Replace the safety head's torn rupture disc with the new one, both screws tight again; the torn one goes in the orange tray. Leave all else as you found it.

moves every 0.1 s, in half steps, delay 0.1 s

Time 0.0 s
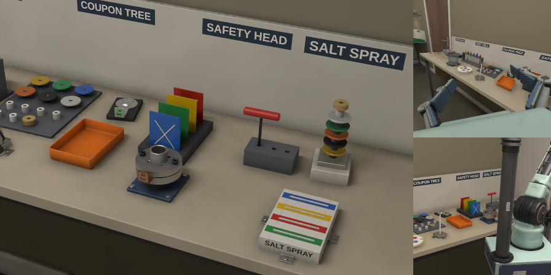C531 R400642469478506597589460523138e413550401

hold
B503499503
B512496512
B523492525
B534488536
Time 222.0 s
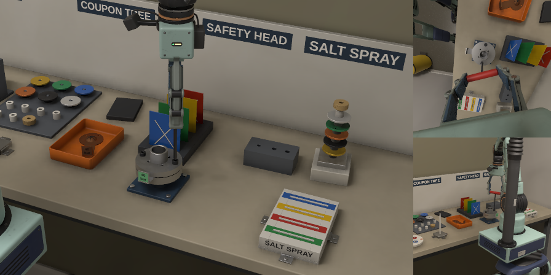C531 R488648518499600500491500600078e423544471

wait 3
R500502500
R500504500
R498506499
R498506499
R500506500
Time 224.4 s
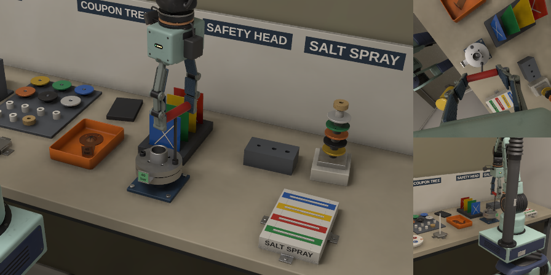C531 R488650518500600500563500578078e422544473

R500500500500496500500
hold
hold
hold
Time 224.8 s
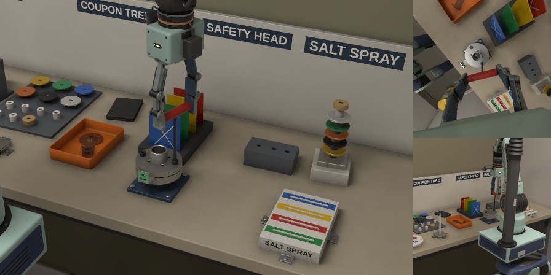C531 R488650518500600500562500578078e422544473

hold
R500498500500486500500
R500498500500478500500
R501496498502484501500
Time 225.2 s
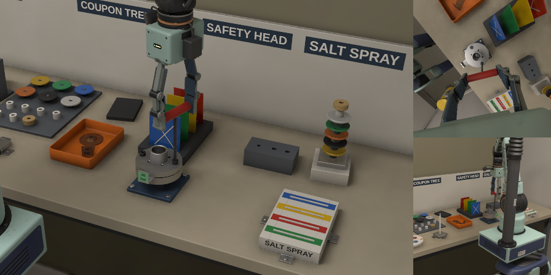C531 R488650518500600500559500581078e422544472

R500492500
R502482501500496500500
R504474505498492499500
R519466514499476502500
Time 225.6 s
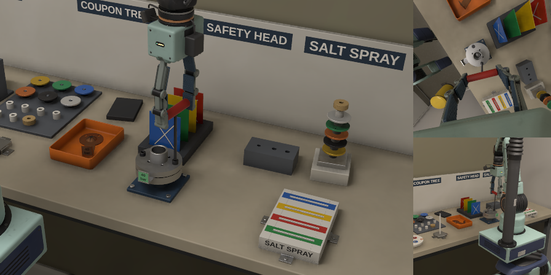C531 R488648518500600501552499585078e422544471

R540462527500456500500
R566466542500430500500
R584472558500410500500
R598486567498400499500
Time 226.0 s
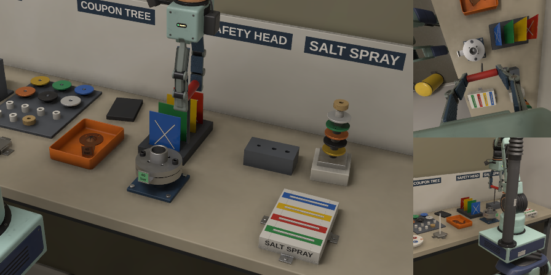C531 R496640524499600500521500598078e427547477

R604498571501394498500
R601516569501394498500
R594530564501394498500
R577544554501404498500
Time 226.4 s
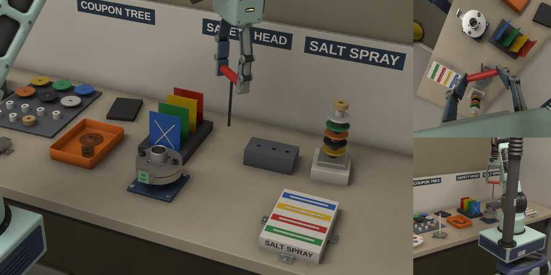C531 R518639538498600499447500585078e447560491

R559552538504420498500
R538546526504440498500
R521534515501464498500
R507514507501484498500
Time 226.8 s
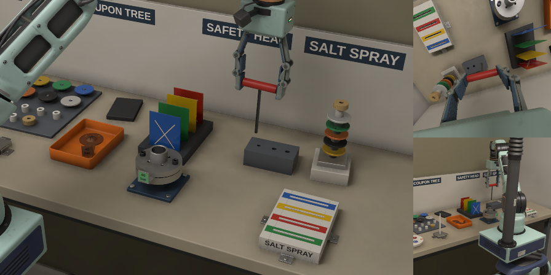C531 R531650547498600499408499538078e461575497

hold
hold
hold
R500502500
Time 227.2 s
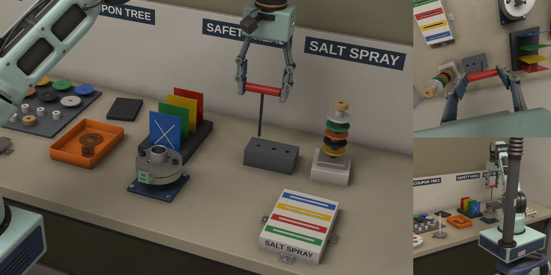C531 R532651548499600500405499532078e462576497

hold
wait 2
R500502500
R501508498
R501514498498500499500
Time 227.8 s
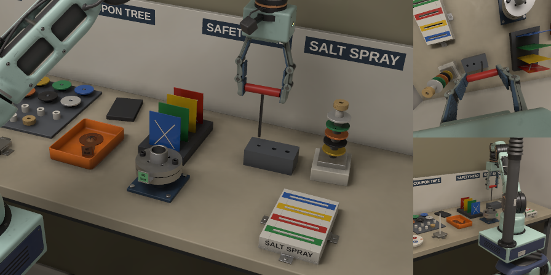C531 R532652548499600500405499532078e462577497

R499518497
R498520499500502500500
R501518498
R501514498
